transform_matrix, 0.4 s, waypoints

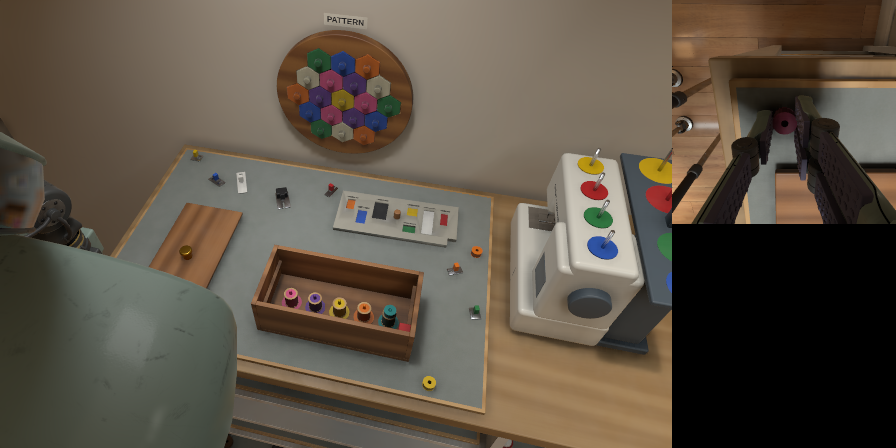R 443 251 30, 1 1 -100, 100 0 1, 18. Base. Camera 70 -277 788, 64 15 -76, 23 -97 0
matrix: -0.003 1.000 0.007 0.443 1.000 0.003 0.006 0.251 0.006 0.007 -1.000 0.030; gripper: 0.018
base: 0.000 0.000 0.000

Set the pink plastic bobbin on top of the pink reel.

matrix: -0.002 1.000 0.007 0.444 1.000 0.002 0.006 0.250 0.006 0.007 -1.000 0.040; gripper: 0.010
